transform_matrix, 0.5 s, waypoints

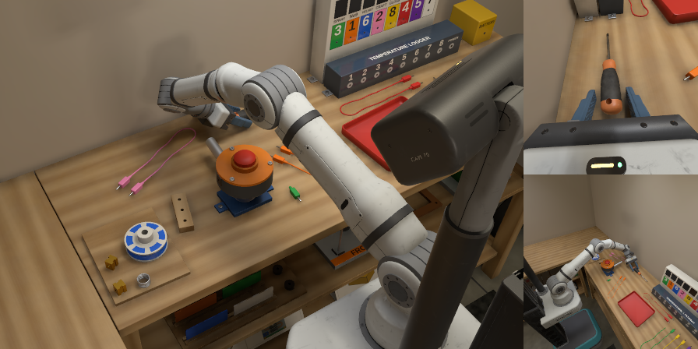R 741 -54 867, -1 -79 -62, -100 1 0, 50. Base. Camera -335 593 1920, 59 -39 -71, -53 -84 2
matrix: -0.004 -1.000 -0.010 0.741 -0.618 0.010 -0.786 -0.054 0.786 0.003 -0.618 0.867; gripper: 0.050
base: 0.000 0.000 0.000

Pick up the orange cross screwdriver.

matrix: -0.004 -1.000 -0.009 0.741 -0.618 0.010 -0.786 -0.054 0.786 0.002 -0.619 0.867; gripper: 0.001
base: 0.000 0.000 0.001
